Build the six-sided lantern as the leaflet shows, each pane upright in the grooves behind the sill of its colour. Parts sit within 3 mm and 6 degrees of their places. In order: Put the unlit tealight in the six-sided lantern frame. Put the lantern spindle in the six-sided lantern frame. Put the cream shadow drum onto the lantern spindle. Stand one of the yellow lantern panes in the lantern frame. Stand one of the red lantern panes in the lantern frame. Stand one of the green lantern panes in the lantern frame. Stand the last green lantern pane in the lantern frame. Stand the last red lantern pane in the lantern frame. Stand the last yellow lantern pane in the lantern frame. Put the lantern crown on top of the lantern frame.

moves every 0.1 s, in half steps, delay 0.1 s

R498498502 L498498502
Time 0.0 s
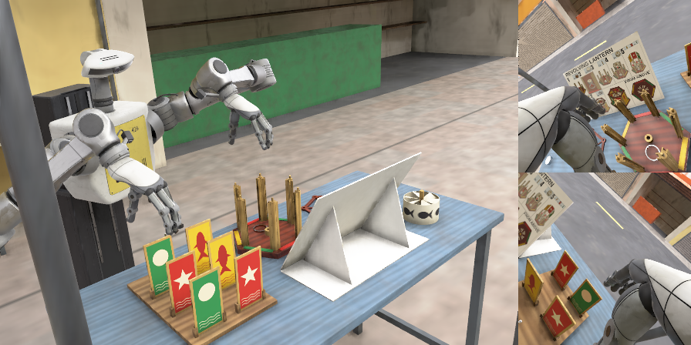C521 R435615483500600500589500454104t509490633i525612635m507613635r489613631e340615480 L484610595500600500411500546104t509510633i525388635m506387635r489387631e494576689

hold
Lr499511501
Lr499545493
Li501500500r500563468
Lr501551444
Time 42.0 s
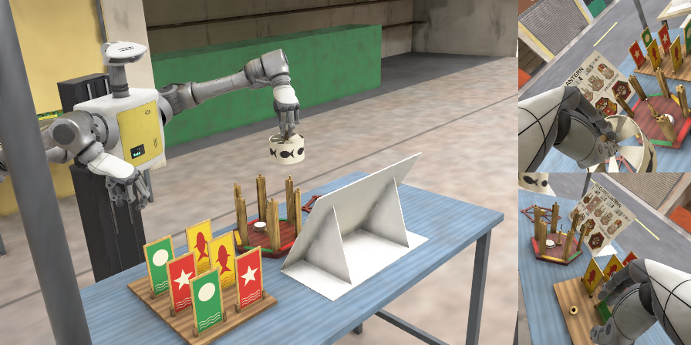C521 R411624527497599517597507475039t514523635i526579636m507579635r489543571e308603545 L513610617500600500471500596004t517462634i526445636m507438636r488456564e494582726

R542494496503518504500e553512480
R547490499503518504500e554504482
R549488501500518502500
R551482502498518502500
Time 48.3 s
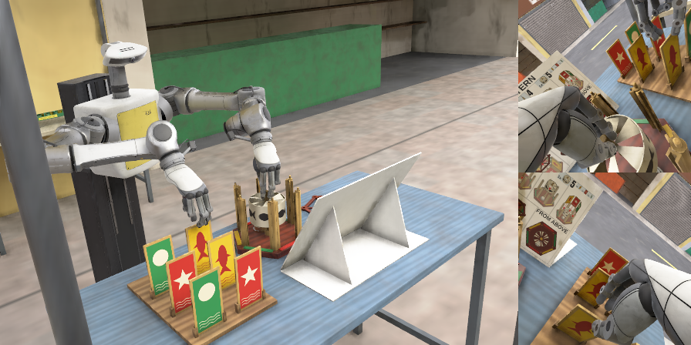C521 R451641529500600500564500423019t516533634i526569635m506568636r489543571e345595537 L495644577499600496471503596005t516463635i526445636m507437636r488457565e486600692

R499526504t501504500i500496500m500494500 Li500498500m500499500
R499514504i500496500m500494499 L499494504t500501500i500498500m500499500
R498504502t501504500i500495500m500494499 L499468504t500503500i500496500m500497500
Rt501504500i500495500m500495500 L502442510500498500500t499506500i500491500m500494499r500500502
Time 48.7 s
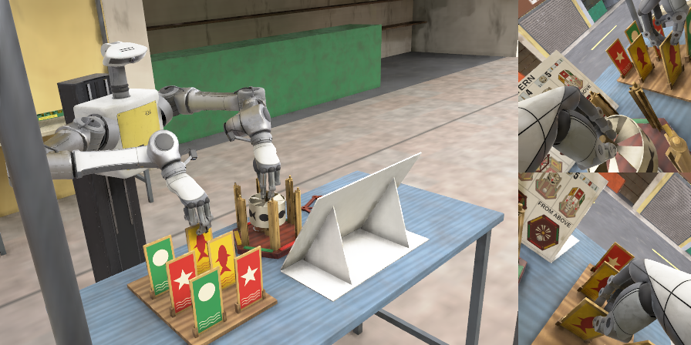C521 R451646530500600500564500423008t516537634i526564635m506560635r489543571e345597537 L495642577499600496471503596009t516464634i526443635m507435636r488456564e486599692

Ri500495500m500496500 L517434535500496500500t499509500i500488500m500491500r501501505e508460523
Rt501504500i500495500m500496500 L533440565500496500500t498510500i500485500m500490500r501501505
Rt500499500i500495500m501500500 L545454587502494500500t498510500i500486500m500491500r501500504
R501496504t500502499i499499499m500498499 L549468595502492502500t499506500
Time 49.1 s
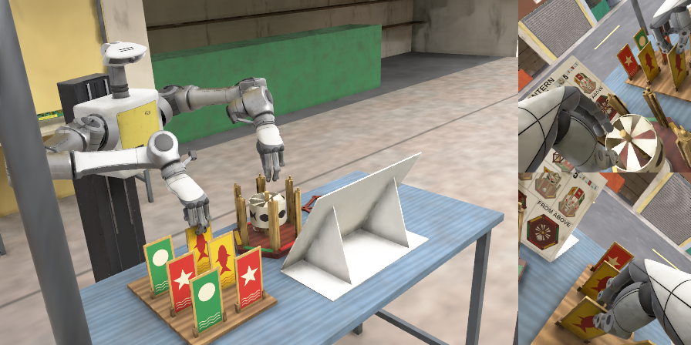C521 R451645530500600500564500423002t517539635i526558636m507557636r489543571e344597537 L501630588500600496468503595035t514476634i526426635m507423636r489457569e490592703

R498488502t501508497i499498498m500496497r500500498 L549478597502492502500t500502500r500500502
R498476502t501514496i499497498m499494497r500500497 L549484597502494502500t500499500r500500501e519488580
R498464502t501514496i499496499m499494497r500500497 L549484598502494502500
R498456502t501513496m499493497r500500497 L549484598502494500500
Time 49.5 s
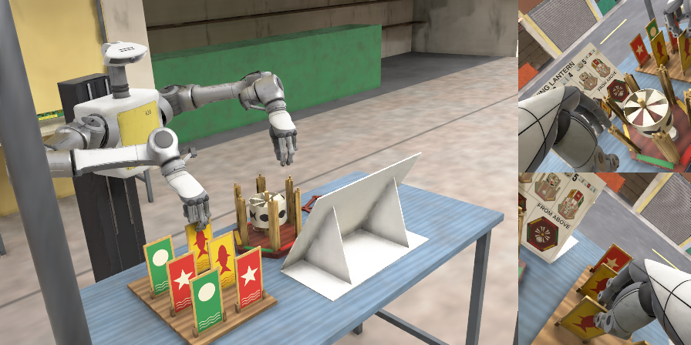C521 R451642529500600500564500423000t517541634i525558635m507557635r489543568e344595537 L512626608500600497463503593040t514477634i526422635m507421635r489457571e495589722

R498460502t501512496i499494498r500500497 L549486598502492500500
R498468502t501512496r500501497 L549486597502492502500
R500480502t501512496r500501497 L549486597502494502500
Rt501512496r500501497 L549486597502494502500e497492570
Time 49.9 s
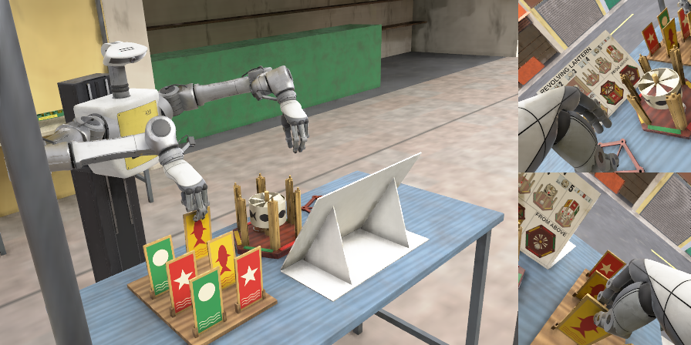C521 R451635529500600500564500423000t517542634i526558635m507556635r489544564e345593538 L523623629500600498458502591039t514477634i526422635m507421635r489457571e496589739

Rt500512496r500501497 L549486597504492501500e494490564
Rt500512496 L548484593502492500500e491488561
Rt500512496r500501498 L540486580502494500500e491494551
Rt500512496r500501499 L530490563502496500500
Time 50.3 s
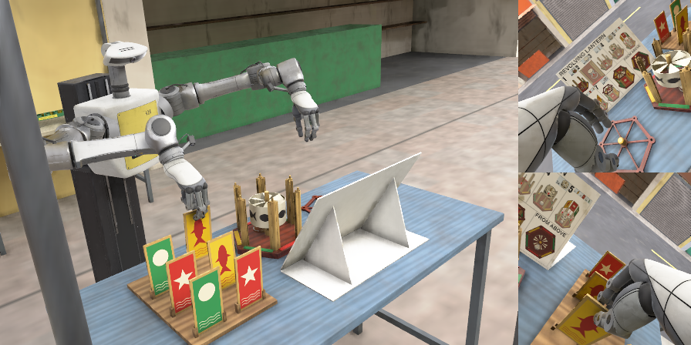C521 R451635529500600500564500423000t517542634i526558635m507556635r489545561e345593538 L533621648500600499454501589039t514477634i526422635m507421635r489457571e494587754

R498498502t500512496r500501499 L517494535
Rt500512496 L507498513
Rt500512496
Rt500512496
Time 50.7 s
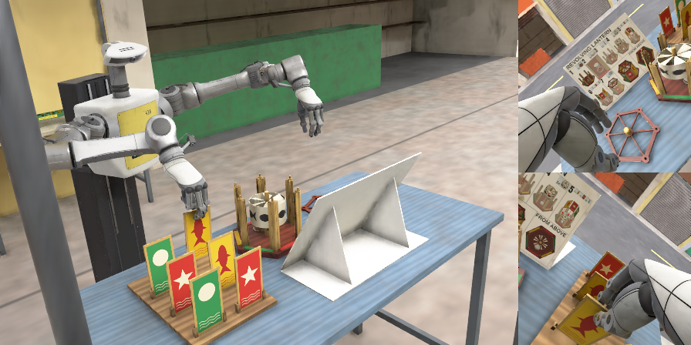C521 R451635529500600500564500423000t517542634i526558635m507556635r489546560e345593538 L536620652500600500453500588039t514477634i526422635m507421635r489457571e493587757

Rt500512496
Rt500512496
Rr499499503
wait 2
Rr500499501
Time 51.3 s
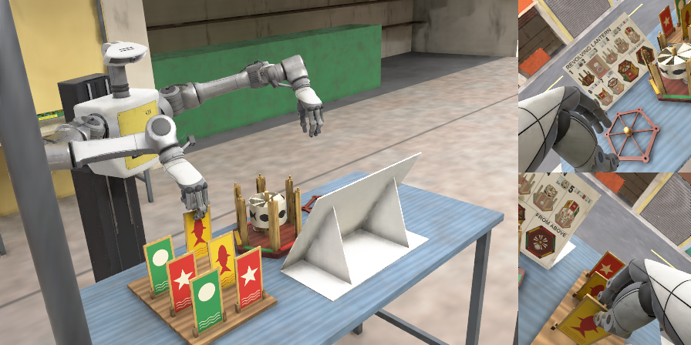C521 R451635529500600500564500423000t517542634i526558635m507556635r488545563e345593538 L535620652500600500453500588039t514477634i526422635m507421635r489457571e493587756

Rr501499501
Rr501499501
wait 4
R498466502
R501432504
R505406507500496500500
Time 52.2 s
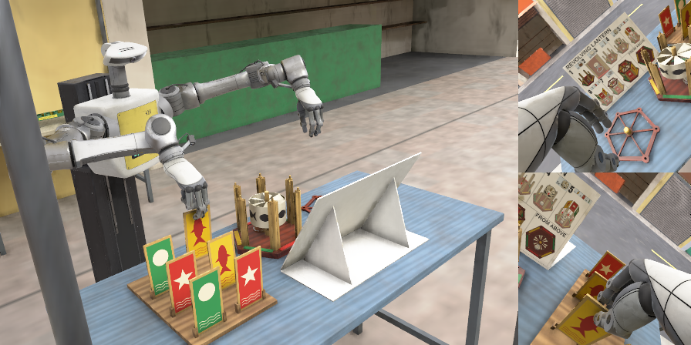C521 R451631529500600500564500423000t517542634i526558635m507556635r489544564e345591538 L535620652500600500453500588039t514477634i526422635m507421635r489457571e493587756

R513396514500492500500e532466506
R532400529500484500500e548468507
R551412543498474498500
R567432554498468498500
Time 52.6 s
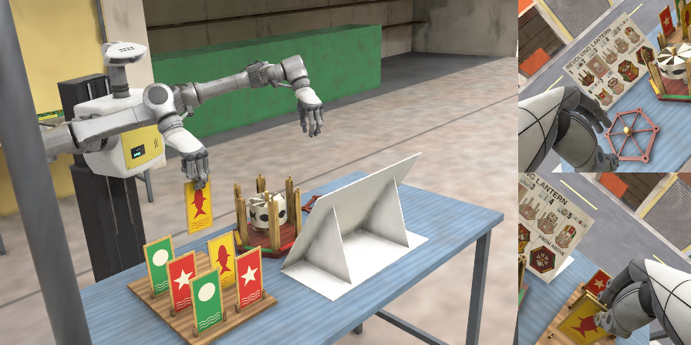C521 R456610534500600500571500430000t517542634i526558635m507556635r489544564e354584539 L535620652500600500453500588039t514477634i526422635m507421635r489457571e493587756

R573450561500464498500
R575464563500462498500
R575472563499462496500 L496498503
R575478563499462496500
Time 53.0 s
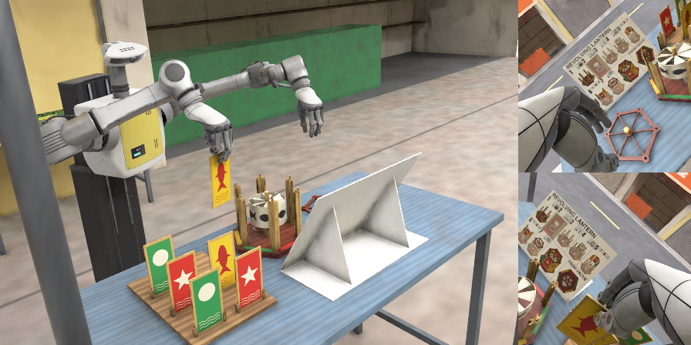C521 R472600546501600499587499451000t517542634i526558635m507556635r489544564e370583542 L536620652500600500453500588039t514477634i526422635m507421635r489457571e493587757

R575480561499462496500
R577480561499462496500e574496527
R577480561499462496500
R575480563501462496500
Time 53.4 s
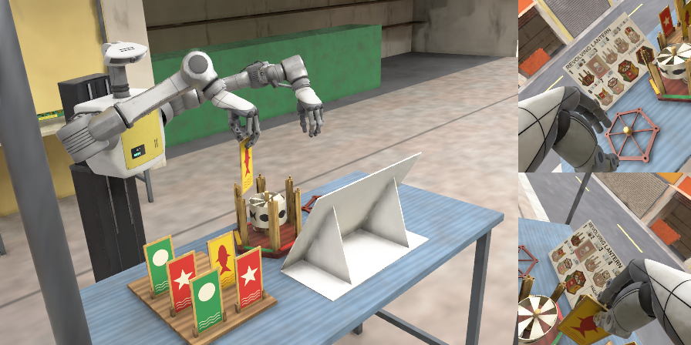C521 R489596559503600500598497478000t517542634i526558635m507556635r489544564e385582548 L535620652500600500453500588039t514477634i526422635m507421635r489457571e493586757

R575482561501464496500
R575486561501462496500
R575494561501462496500
R572514557499464494500
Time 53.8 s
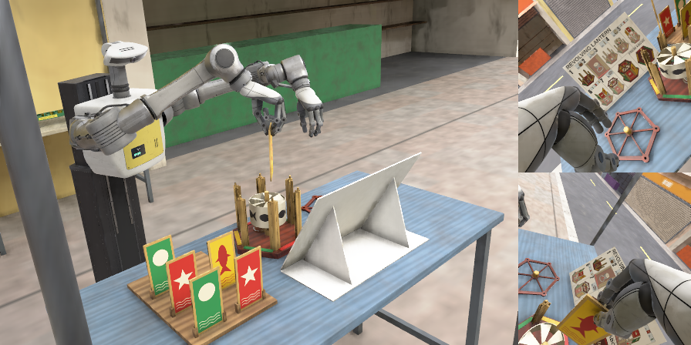C521 R506593572504600502600496507000t517542634i526558635m507556635r489544564e402582557 L535620652500600500453500588039t514477634i526422635m507421635r489457571e493586757

R563536551499470496500
R536552530502482498500
R510554510e508530498
R496536499
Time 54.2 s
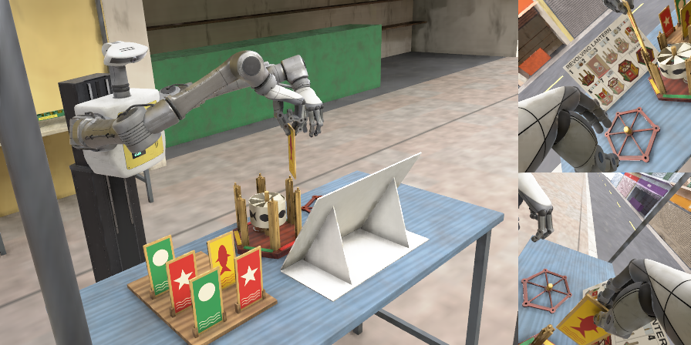C521 R518602581505600503597495525000t517542634i526558635m507556635r489544564e410587562 L536620653500600500453500588039t514477634i526422635m507421635r489457571e493586757

R493510497500500498500
hold
hold
hold
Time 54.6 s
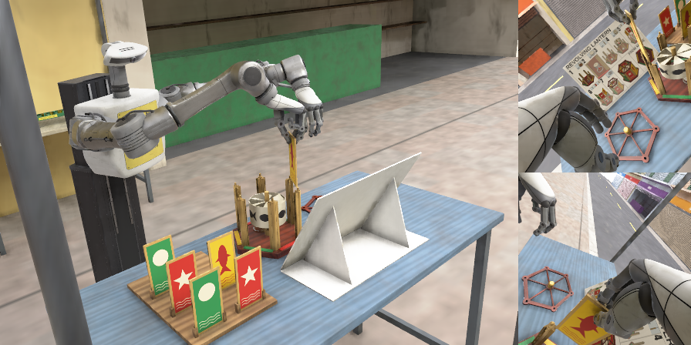C521 R517604581506600503597494525000t517542634i526558635m507556635r489544564e409588561 L535620652500600500453500588039t514477634i526422635m507421635r489457571e493586757

hold
R496500499
R495500497
hold
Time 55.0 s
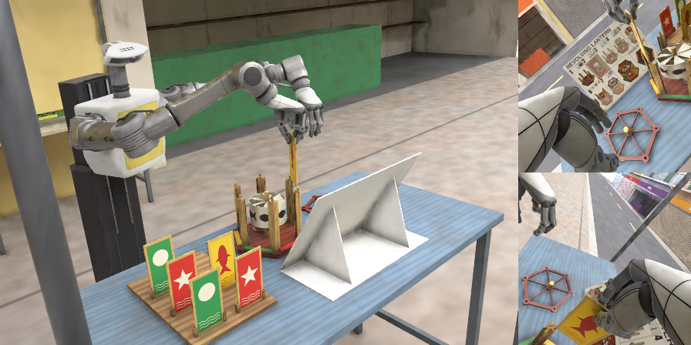C521 R517605581506600503597494525000t517542634i526558635m507556635r489544564e409588561 L535620652500600500453500588039t514477634i526422635m507421635r489457571e493586757

hold
hold
R494500503
R493504503
R496506501
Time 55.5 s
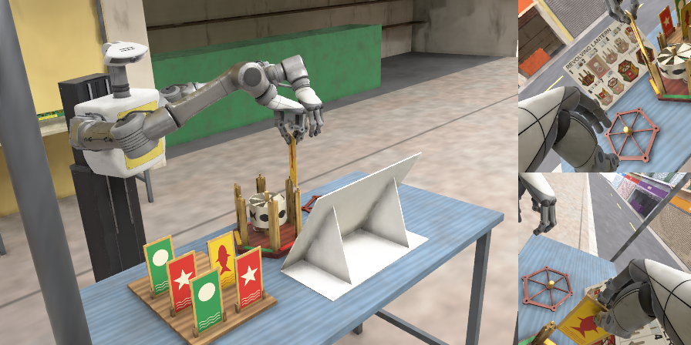C521 R517605581506600503597494525000t517542634i526558635m507556635r489544564e408588560 L535620652500600500453500588039t514477634i526422635m507421635r489457571e493586757

R500508500
R500510500
R500510500
hold
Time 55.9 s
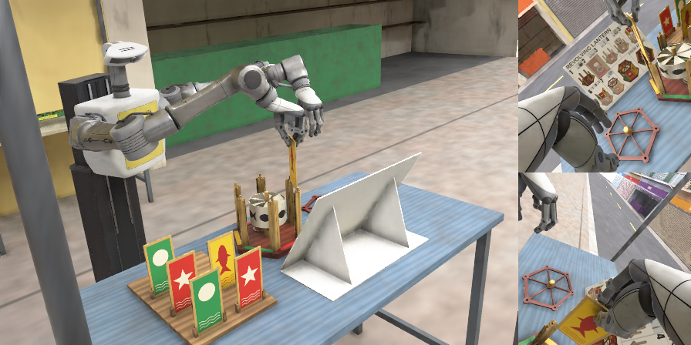C521 R517607581506600503597494525000t517542634i526558635m507556635r489544564e408590560 L535620652500600500453500588039t514477634i526422635m507421635r489457571e493586757

hold
hold
R494524501
R494552501500500498500
